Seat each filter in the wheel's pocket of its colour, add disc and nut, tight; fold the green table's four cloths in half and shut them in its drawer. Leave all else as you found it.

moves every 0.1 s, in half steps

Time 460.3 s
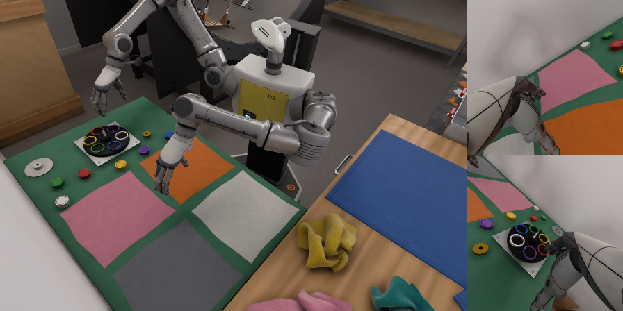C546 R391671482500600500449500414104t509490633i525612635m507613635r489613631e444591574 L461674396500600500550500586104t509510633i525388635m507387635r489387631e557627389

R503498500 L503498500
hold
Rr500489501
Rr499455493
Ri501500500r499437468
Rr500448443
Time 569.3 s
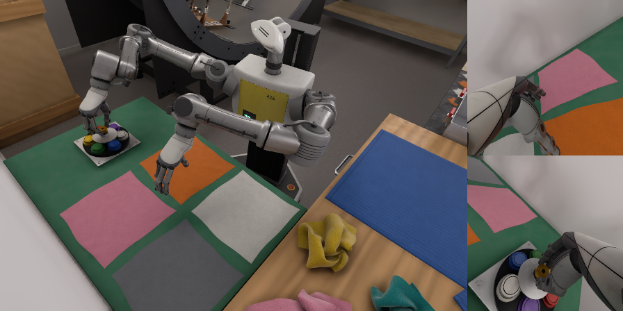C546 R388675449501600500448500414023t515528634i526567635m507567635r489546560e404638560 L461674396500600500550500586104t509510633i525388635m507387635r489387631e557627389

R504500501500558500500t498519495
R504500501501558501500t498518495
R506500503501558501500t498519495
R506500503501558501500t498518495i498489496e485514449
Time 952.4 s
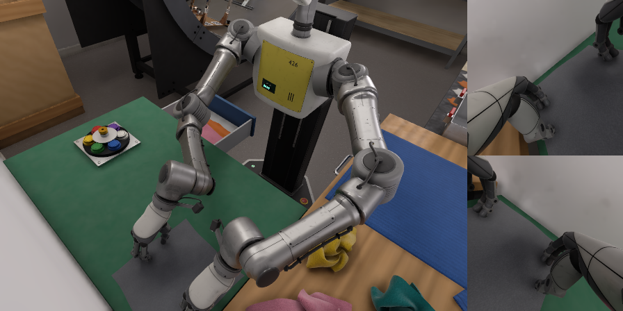C546 R455691343499600499433499426039t514523634i525579635m507579635r489543571e473652452 L490691308500600499572501569040t514478634i526422635m507421635r489457571e588619356

R500502503 L500500503
Lt500499500
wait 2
R499500501t501504500i500496500m500497500 L499500501t501497500i500503500m500502500
R497500500t501506500i500495500m500495500 L497500500t501496500i500504500m500504500
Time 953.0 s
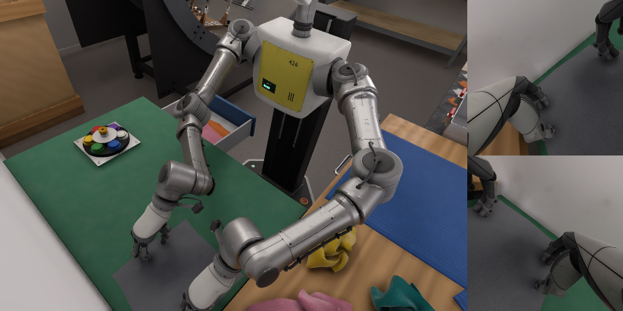C546 R455691343499600499433499426037t514523634i525576635m507577635r489543571e473652451 L490691308500600499572501569039t514478634i526423635m507422635r489457571e587619356

R496500499i500495500 L496500499i500504500
R496502499t501506500i500495500m500495500 L496500499t501495500i500504500m500504500
R496502499t501506500i500495500m500495500 L496500499t501495500i500504500m500504500
R494502500t500502499i500495500m500495500 L494502497i500504500
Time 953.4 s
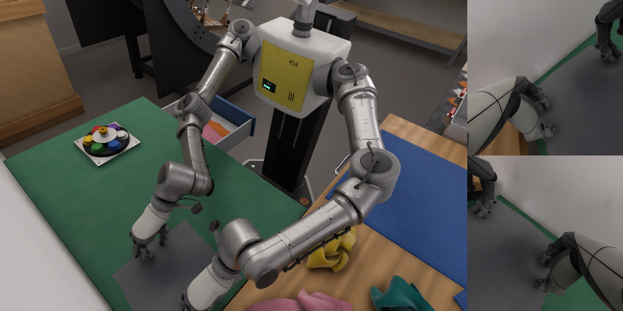C546 R455691342499600499433499426030t514525635i525571635m507571635r489543571e474651450 L489691308500600499572501569033t514476634i526428635m507427635r489457571e586620357

R494502500i500495500m500495500 L496502496t501494500i500504500m500504500
R494502497i500495500m500495500 L496502496t501493500i500504501m500504501
Rt500502500i500495500m500495500 L497502497i500504500m500504500
R496500499t500502500i500495500m500495500 L496502499t501491499i500506500m500504500
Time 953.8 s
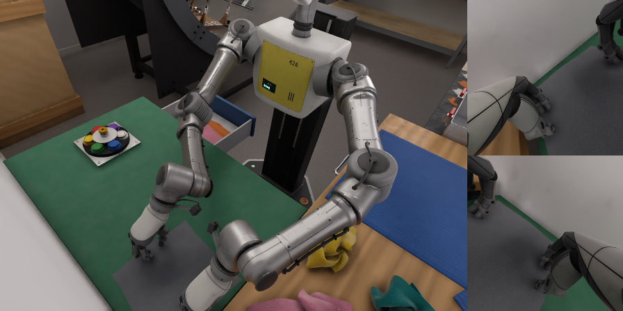C546 R454691341499600499433499426025t514523634i526565636m507565635r489543571e474650450 L489691307500600500572500569027t514475635i526433636m507431635r489457571e585620357

R496500499i500494500m500495500 L496502499t502491499i500506500m500505500
R494502497i500494500m500495500 L494502497t502491499i500505500
R493500499i500494500m500495500 L496502496t501492499i500506499m500505500
R494500500i500494500m500495500 L497502497t501493500i500506500m500505500
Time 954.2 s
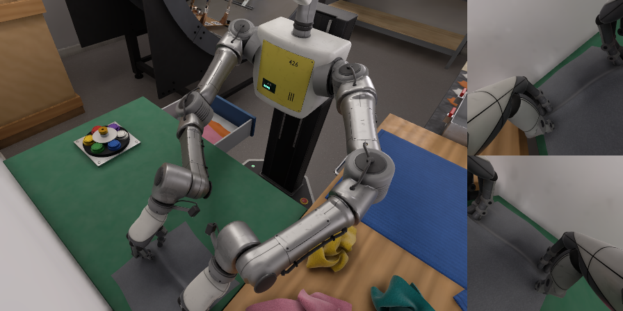C546 R453691340499600499433499426019t514522635i526557636m507558635r489543571e475649449 L488691306500600500572501569014t515470635i526441635m507438635r489457571e584621357

R496500499i500494499m500495500 L497502497t501493500i500505500m500505500
Ri500495499m500495500 L497502497t502491499i499505500m500505500
R497500500t501507499i500499499m500499499 Lt502489499i499506499m500505500
R499500501t502512498i499497499m500498498r500500499 Lt502489499m500505500
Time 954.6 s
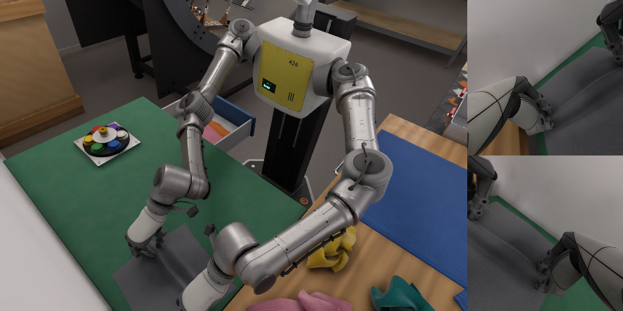C546 R452691340499600499432499426011t514525634i525550634m507553635r489543571e476648448 L487691305500600499572501569006t516467636i526446636m507444636r489457571e583621357

Rt502516498i499497499m499496498r500500497 Lt501495499i500504499m500505500
Rt501512498 Lt501493498m500501499
Rt500508499i499498499r500500497 Lt501489497i498505498m500503498r500500498
Rt500507499m500497499r500500497 L502502504500502500500t502486496i498506498m500504497r500500497
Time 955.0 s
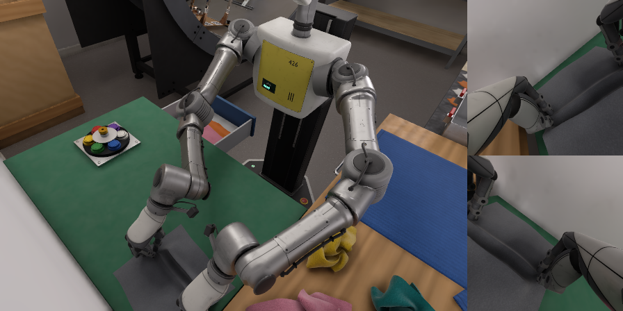C546 R452691340499600499433499426000t516535633i525549634m506551634r489543568e476648448 L487691305499600499572501569000t516463635i526447635m507446635r489457570e583621357

Rt500506499r500500497 Lt502486496m500504498r500500497
Rt500505499m500497499r500500497 L500502503t502487496r500500497
Rt500505499r500501497 Lt501487497r500500497
Rt500507498i499496499m500496499r500501497 Lt502485496m499504498r500500497
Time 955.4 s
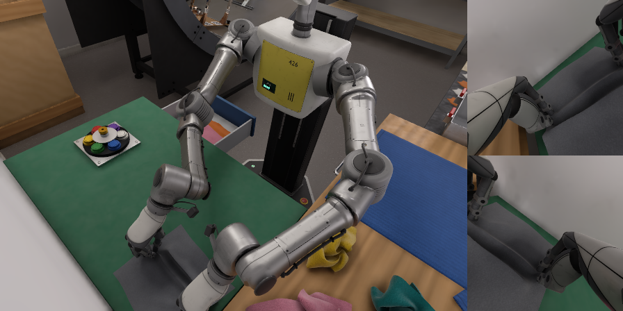C546 R452691340499600499433499426000t516535634i525550634m506550634r489544564e476648448 L487691305499600500573501569000t516462635i526447635m507446635r489456566e583621357

R500496503t501511497i499495498m500494498r500501497 L500500503t502482494i497508497m499506497r500500497
R502494504t501512497m499494497r500501498 L500496503t502481494m499507497r500499497
R502488504t501513496 L502490504t502481494r500499497
R500484506t501513496m499495497r500502499 L504486504t502482494
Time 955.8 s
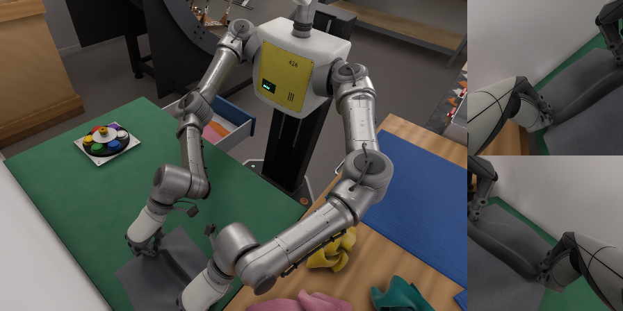C546 R452690340499600499433499426000t516535634i525548634m506549634r489545561e475648449 L487690305499600500573501569000t517461635i526447635m507447635r489456562e583621357

R500480506t501513496 L504480504t502482494r500499498
R502478507t501513496 L503476503t502482494
R502476507t501513496 L502474504t502482494r500499499
R500474506t501513496 L502474504t502482494r500499499
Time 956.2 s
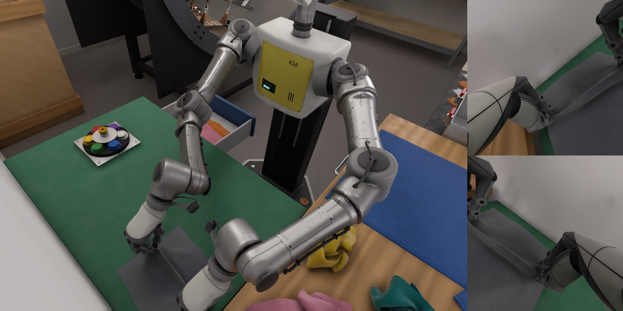C546 R453686340499600499433498426000t516535634i525548634m506549634r489547560e474647449 L487686305499600499573501569000t517461635i526447635m507447635r489454561e584619357

R499472507t501513496 L502472504t502482494
R500472508t501513496 L502472504t502482494
R502474507t501513496 L504472504t502482494
R500474506t501513496 L503472503t502482494
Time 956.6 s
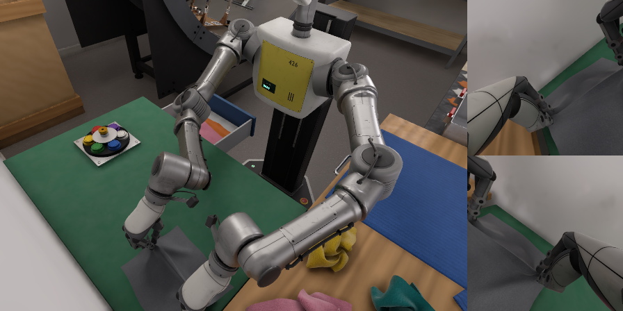C546 R453681340499600499433498426000t516535634i525548634m506549634r489547560e473645449 L488681305499600499573501569000t517461635i526447635m507447635r489454560e586616357

R502476504t501513496 L503474503t502482494
R500480506t501513496 L502480504t502482494
R500484506t501513496 L502486504t502482494
R500488506t501513496 L502490504t502482494
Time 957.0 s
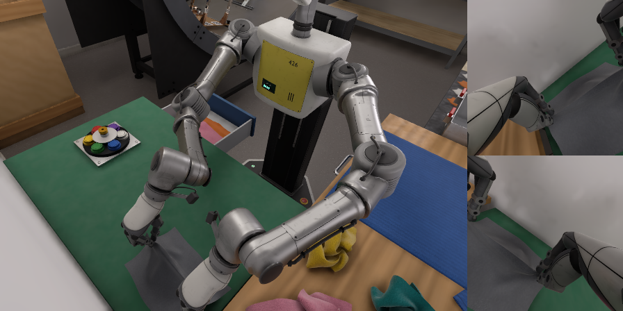C546 R453677341499600499433499426000t516535634i525549634m506549634r489547560e472644448 L488677305499600499573501569000t517461635i526447635m507447635r489454560e586614357

Rt501513496 L500492503t502482494
Rt501513496 Lt502482494
Rt501513496 Lt502482494
Rt501513496 L502498504t502482494
Rt501513496 Lt502482494
R502492504t501513496 L502492504t502482494
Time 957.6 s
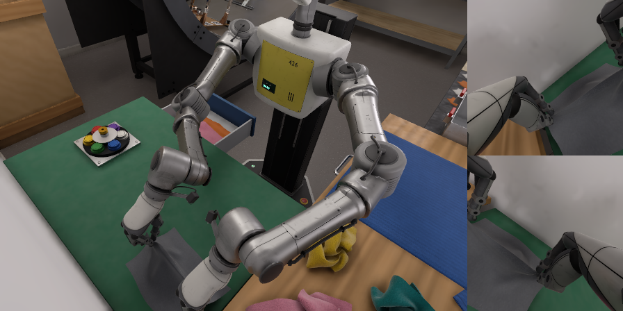C546 R453677341499600499432499426000t516535634i525549634m506549634r489547560e472643448 L488677306499600500573501569000t517461635i526447635m507447635r489454560e586613357

R502484504t501513496 L502484504t502482494
R502472507t501513496e494482500 L502470504499498501500t502482494
R502464507500498500500t501513496 L503460506t502482494
R503458508t501513496 L504454507500498500500t502482494
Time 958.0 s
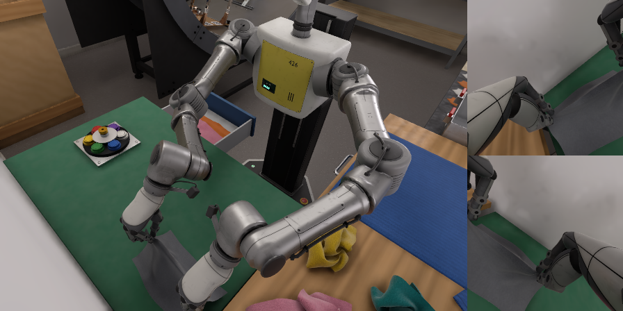C546 R453671341499600499433499426000t516535634i525549634m506549634r489547560e471641448 L488671306499600499572502569000t517461635i526447635m507447635r489454560e587611357

R503458508500498500500t501513496 L507454510500498500500t502482494
R503456508t501513496 L509456511t502482494
R503456511500498500500t501513496 L510456512499498499500t502482494
R505456513500496500500t501513496 L512458517t502482494
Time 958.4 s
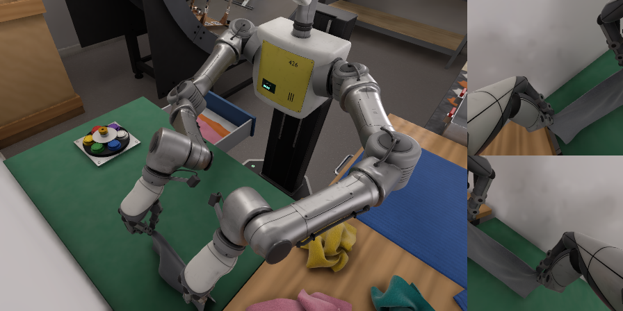C546 R454663342499600499434498425000t516535634i525549634m506549634r489547560e469638448 L490663308499600499571502570000t517461635i526447635m507447635r489454560e590606357

R505458513t501513496 L513458518500498500500t502482494
R505458513t501513496 L515460519500498500500t502482494
R505462513500498500500t501513496 L513462518500498500500t502482494
R503470511t501513496 L510470515t502482494
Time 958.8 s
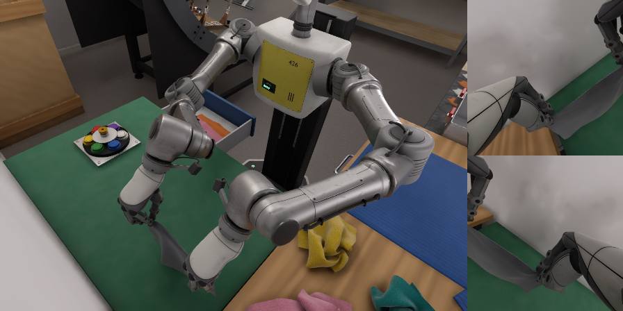C546 R455656344499600499435498424000t516535634i525549634m506549634r489547560e468635449 L492656311499600498570502571000t517461635i526447635m507447635r489454560e594601357

R502480510t501513496 L507480510t502482494
Rt501513496 L503490506t502482494
Rt501513496 Lt502482494
Rt501513496 Lt502482494
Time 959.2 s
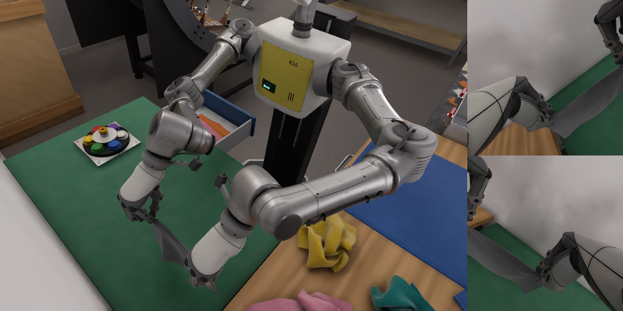C546 R455653344499600499435498424000t516535634i525549634m506549634r489547560e467634449 L493653312499600499570502571000t517461635i526447635m507447635r489454560e595599357

Rt501513496 Lt502482494
Rt501513496 Lt502482494
Rt501513496 Lt502482494
Rt501513496 Lt502482494
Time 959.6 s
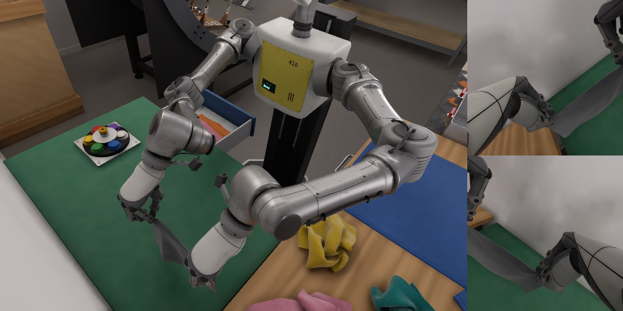C546 R455653344499600499435498424000t516535634i525549634m506549634r489547560e467634449 L493653312499600499570502571000t517461635i526447635m507447635r489454560e595599357

Rt501513496 Lt502482494
Rt501513496 Lt502482494
Rt501513496 Lt502482494
Rt501513496 Lt502482494
Rt501513496 Lt502482494
Rt501513496 Lt502482494
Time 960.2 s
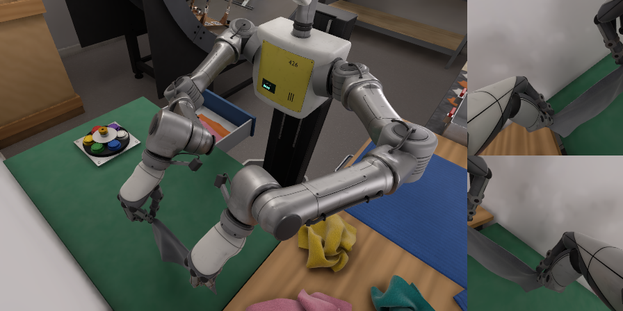C546 R455653344499600499435498424000t516535634i525549634m506549634r489547560e467634449 L493653312499600499570502571000t517461635i526447635m507447635r489454560e595599357

Rt501513496 Lt502482494 B498499500
Rt501513496 Lt502482494 B493497500
Rt501513496 Lt502482494 B485494500
Rt501513496 Lt502482494 B477491500
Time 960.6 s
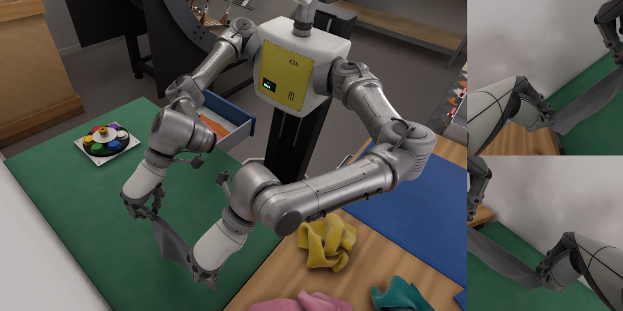C546 R457654348499600499435498424000t516536634i525549634m506549634r489547560e468634452 L494654315499600499570501571000t517461635i526447635m507447635r489454560e596599360

R502494510t501513496 Lt502482494 B468488500
Rt501513496 Lt502482494 B461485501
Rt501513496 Lt502482494 B454482501
Rt501513496 Lt502482494 B448480501
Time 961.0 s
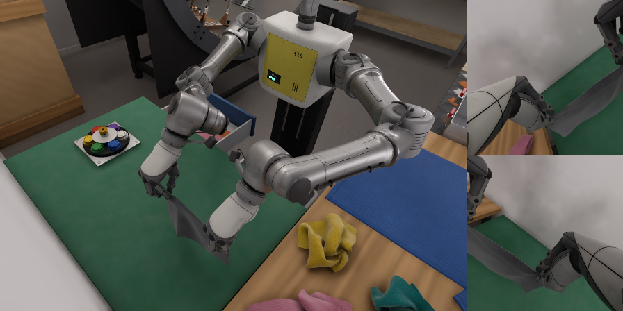C546 R463653362499600499435498424000t516536634i525549634m506549634r489547560e474634467 L500653330499600499570502571000t517461635i526447635m507447635r489454560e602599375

Rt501513496 Lt502482494 B443478500
Rt501513496 Lt502482494 B439477500
Rt501513496 Lt502482494 B435475501
Rt501513496 Lt502482494 B432474501
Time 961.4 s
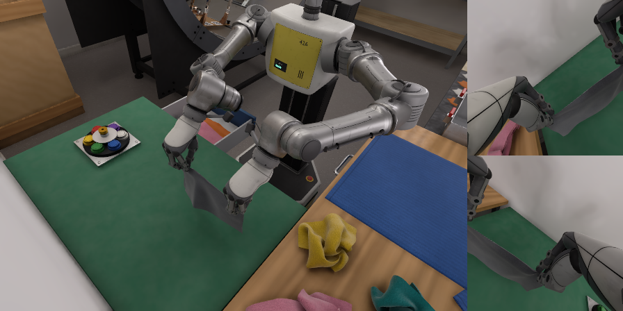C546 R474653390499600499436498424000t516536634i525549634m506549634r489547560e484634491 L512653358499600499570502572000t517461635i526447635m507447635r489454560e612599400

Rt501513496 Lt502482494 B431473501
Rt501513496 Lt502482494 B431474500
Rt501513496 Lt502482494 B432474501
Rt501513496 Lt502482494 B433474501
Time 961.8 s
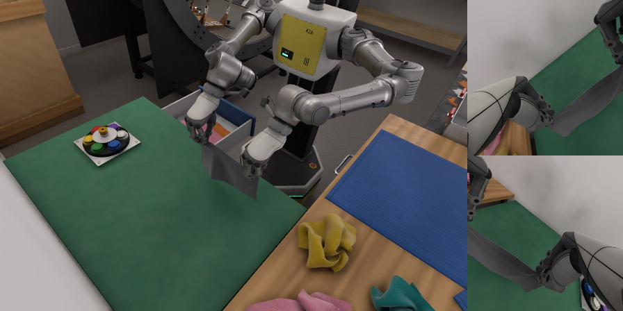C546 R485653419499600499436498423000t516536634i525549634m506549634r489547560e495634520 L523653386499600499570502572000t517461635i526447635m507447635r489454560e623599429

Rt501513496 Lt502482494 B436475501
Rt501513496 Lt502482494 B439477500
Rt501513496 Lt502482494 B444479500
Rt501513496 Lt502482494 B450480501
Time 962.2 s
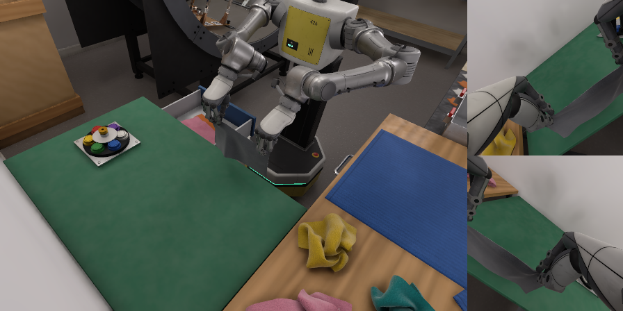C546 R495653443499600499436498423000t516536634i525549634m506549634r489547560e505634545 L533653411499600499570502572000t517461635i526447635m507447635r489454560e633600454

Rt501513496 Lt502482494 B457483501
Rt501513496 Lt502482494 B464486500
Rt501513496 Lt502482494 B471489500
Rt501513496 Lt502482494 B479492500
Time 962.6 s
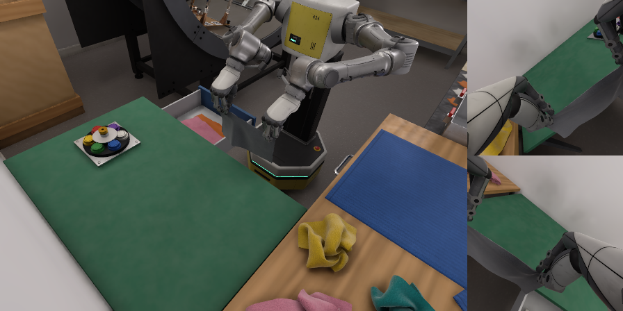C546 R500653456499600499436498423000t516536634i525549634m506549634r489547560e512634560 L538653424499600499569502572000t517461635i526447635m507447635r489454560e639600470

Rt501513496 Lt502482494 B487495500
Rt501513496 Lt502482494
Rt501513496 Lt502482494
Rt501513496 Lt502482494
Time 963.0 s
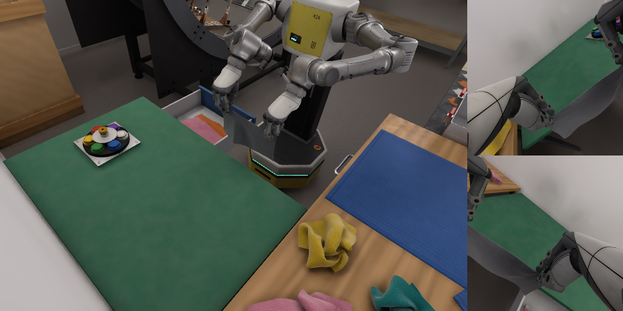C546 R501654459499600499436498423000t516536634i525549634m506549634r489547560e513634563 L539654426499600499569502572000t517461635i526447635m507447635r489454560e640600473

Rt501513496 Lt502482494
Rt501513496 Lt502482494
Rt501513496 Lt502482494
Rt501513496 Lt502482494
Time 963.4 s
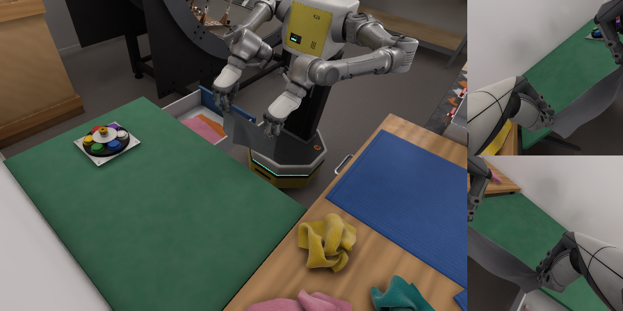C546 R501653459499600499436498423000t516536634i525549634m506549634r489547560e513634563 L539653427499600499569502572000t517461635i526447635m507447635r489454560e641599473

Rt501513496 Lt502482494
Rt501513496 Lt502482494
Rt501513496 Lt502482494
Rt501513496 Lt502482494
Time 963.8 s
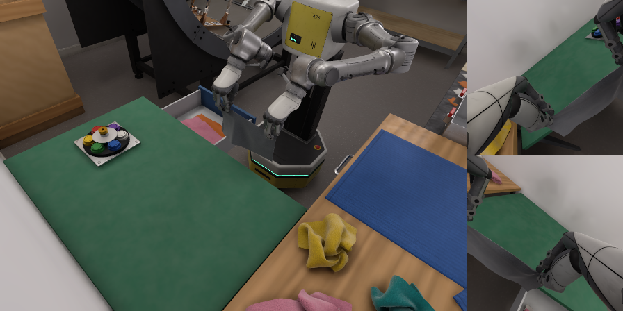C546 R501653459499600499436498423000t516536634i525549634m506549634r489547560e513634563 L539653426499600499569502572000t517461635i526447635m507447635r489454560e640600473

Rt501513496 Lt502482494
Rt501513496 Lt502482494
Rt501513496 Lt502482494
Rt501513496 Lt502482494
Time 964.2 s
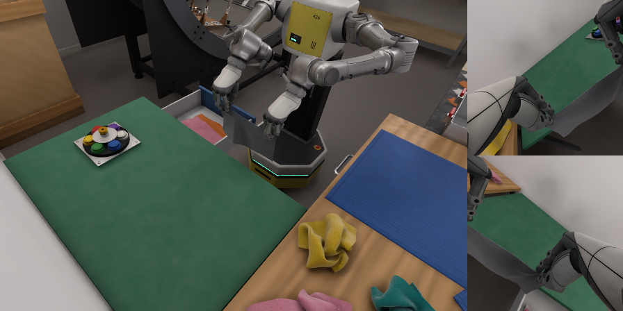C546 R501653459499600499436498423000t516536634i525549634m506549634r489547560e513634563 L539653427499600499569502572000t517461635i526447635m507447635r489454560e640600473

Rt501513496 Lt502482494
Rt501513496 Lt502482494
Rt501513496 Lt502482494
Rt501513496 Lt502482494
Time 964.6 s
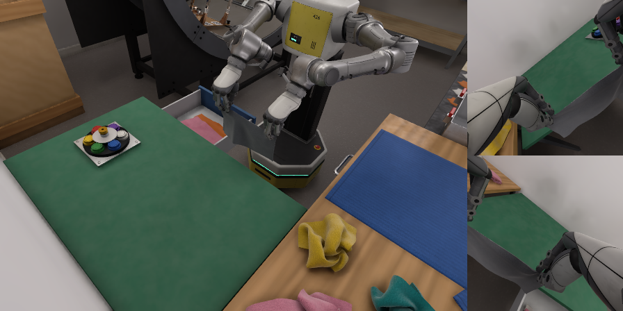C546 R501653459499600499436498423000t516536634i525549634m506549634r489547560e513634563 L539653427499600499569502572000t517461635i526447635m507447635r489454560e640600473

Rt501513496 Lt502482494
Rt501513496 Lt502482494
R499498507t501513496 L499498507t502482494
R497498511t501513496 L499498510t502482494
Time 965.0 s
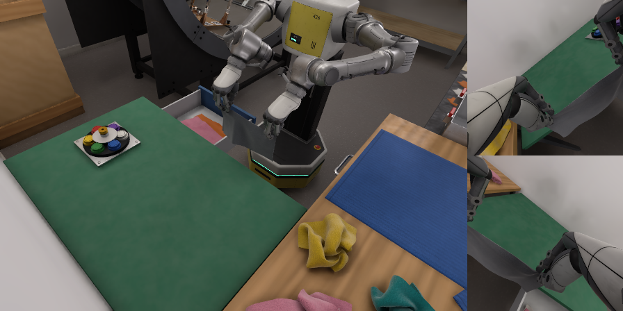C546 R501653459499600499436498423000t516536634i525549634m506549634r489547560e512634563 L539653427499600499569502572000t517461635i526447635m507447635r489454560e640599473

R493498519t501513496 L495498517t502482494
R491500524t501513496 L492498523t502482494
R487500531t501513496 L488498530t502482494
R484500537t501513496 L484498537t502482494
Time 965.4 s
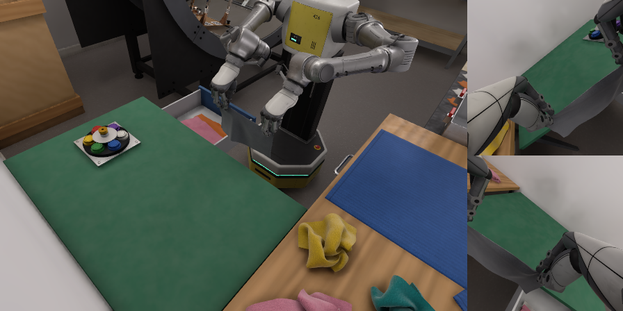C546 R499654464498600498436498423000t516536634i525549634m506549634r489547560e509637566 L537654431499600499569502572000t517461635i526447635m507447635r489454560e640599473

R480500547t501513496e464516529 L481498546t502482494
R477500556t501513496e452512539 L479498554t502482494
R475502564t501513496e446512545 L475498561t502482494
R471502569t501513496 L472498567t502482494
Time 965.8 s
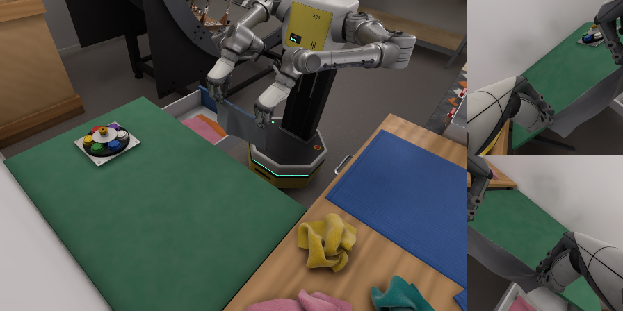C546 R494654475498600498436497423000t516536634i525549634m506549634r489547560e499641574 L532654442499600498569502572000t517461635i526447635m507447635r489454560e638597473

R471502572t501513496 L472498570t502482494
R469500573t501513496 L472500570t502482494
R469502573t501513496 L472500570t502482494
R469502573t501513496 L472498570t502482494
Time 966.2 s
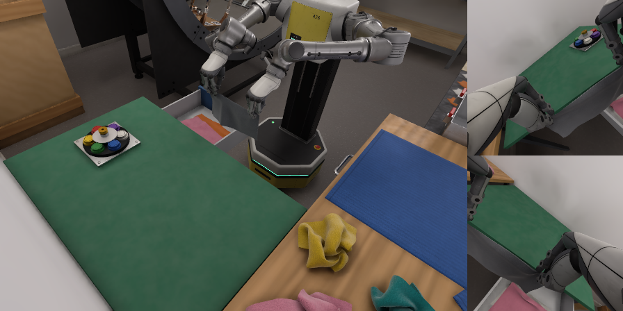C546 R488655489498600498436497423000t516536634i525549634m506549634r489547560e491647585 L526654456499600499569502572000t517461635i526447635m507447635r489454560e633595475

R469502573t501513496 L471500572t502482494
R469502573t501513496 L471500572t502482494
R471502572t501513496 L471500572t502482494
R471502572t501513496e470514557 L472498570t502482494
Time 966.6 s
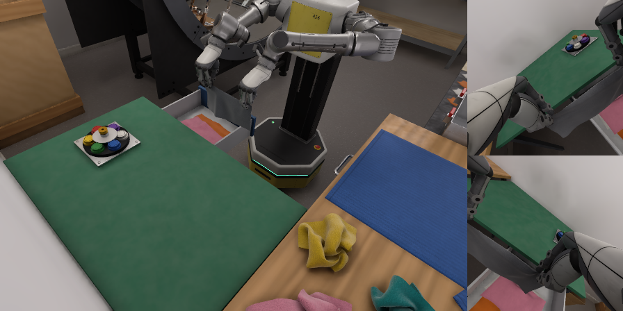C546 R483655501498600498436497423000t516536634i525549634m506549634r489547560e485652596 L521654469499600498569502572000t517461635i526447635m507447635r489454560e626593476

R469502573t501513496 L472498570t502482494
R469502573t501513496 L472498570t502482494
R469502573t501513496 L472502570t502482494
R471502572t501513496 L472502570t502482494
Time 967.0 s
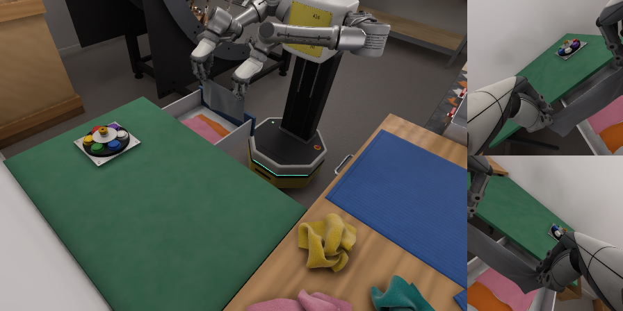C546 R477656516498600498436497423000t516536634i525549634m506549634r489547560e479655609 L514655483499600499569502572000t517461635i526447635m507447635r489454560e617591479

R472506570t501513496 L474504571t502482494
R474510571t501513496 L478508570t502482494
R479518571t501513496 L482518568t502482494
R485528568t501513496 L486528564t502482494
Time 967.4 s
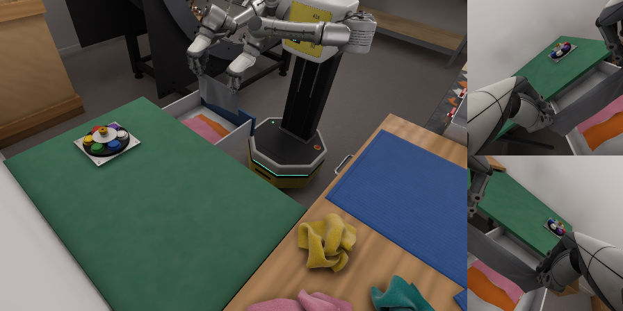C546 R471659532499600498436498423000t516536634i525549634m506549634r489547560e476659622 L509658499499600499569502572000t517461635i526447635m507447635r489454560e607591483

R490542560501502499500t501513496 L493540557t502482494
R497552550t501513496 L500552550t502482494
R501556537t501513496 L502556535500502500500t502482494
R502556524t501513496 L503558523t502482494
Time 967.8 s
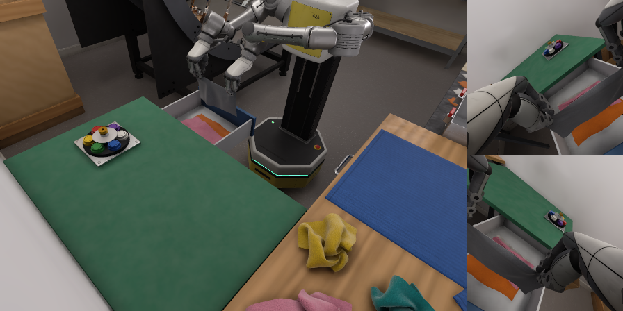C546 R470669541499600498435498424000t516536634i525549634m506549634r489547560e477667634 L507667508499600498570502572000t517461635i526447635m507447635r489454560e600595485

R502554513t501513496 L503554511t502482494
R503548506t501513496 L503548503t502482494
R503538503t501513496 L504538498t502482494
R503528500t501513496 L504530498t502482494
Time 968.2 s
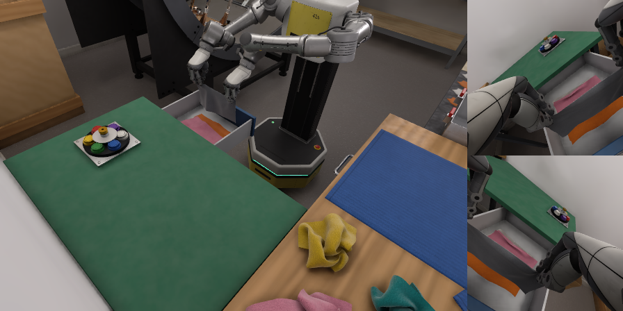C546 R470679542499600499435498424000t516536634i525549634m506549634r489547560e480672639 L507677509499600499570502571000t517461635i526447635m507447635r489454560e598601485

R503520500t501513496 L504520498t502482494
R501514501t501513496 L504514498t502482494
Rt501513496 L504508498t502482494
R503502500t501513496 Lt502482494
